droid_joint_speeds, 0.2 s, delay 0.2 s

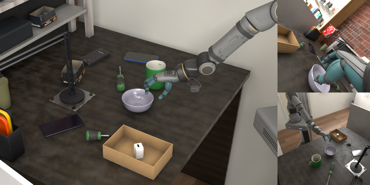R joints -39 41 15 103 -32 -23 11, 358 488 109, 14 37 -92, 29 87 40, 39, tips 12 13 105, 17 65 105, 3 65 105. Torso joints 520. Camera -823 847 963, 80 -21 -57, -24 -97 1

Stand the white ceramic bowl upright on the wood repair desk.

[0.04, 0.14, -0.03, -0.10, -0.02, -0.07, -0.03, 0.51, 0.000, 0.000, 0.000, 0.000, 0.000, 0.000, 0.000, 0.000, 0.000, 0.000]
